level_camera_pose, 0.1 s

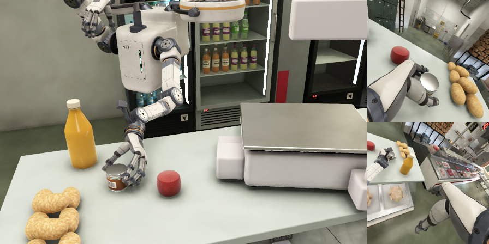R -320 253 1341, 0 100 0, -53 0 -85, 96, tips 15 -12 123, 21 106 124, 4 106 125, -13 107 122, -28 104 102. L -214 557 820, -59 46 -66, -75 0 66, 81, tips 15 0 125, 20 -96 127, 4 -96 125, -13 -97 122, -28 -97 106. Camera 603, -2 44 90, 100 4 0
R420563585500600500447500415096t500500500i500500500m500500500r500500500l500500500 L447639455441546434425500566081t500500500i500500500m500500500r500500500l500500500

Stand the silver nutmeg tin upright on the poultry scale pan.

L447639455441546434425500566082i500496499m500503500r500503500l500502501
